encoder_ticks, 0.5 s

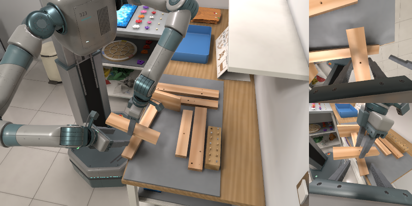R joints 33 60 -41 111 103 -68 122, 503 -236 933, 0 72 -70, 100 0 -1, 80. L joints 103 -7 -128 90 -57 45 99, 491 -144 907, -19 -15 -97, 41 -91 5, 60. Torso joints 771. Base. Camera 1085 -628 1818, -49 51 -71, 73 68 -1
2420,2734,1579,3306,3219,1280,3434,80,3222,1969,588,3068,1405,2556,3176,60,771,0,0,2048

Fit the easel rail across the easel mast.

2422,2732,1578,3307,3217,1279,3437,80,3204,1840,585,2983,1277,2671,3281,50,771,0,0,2048
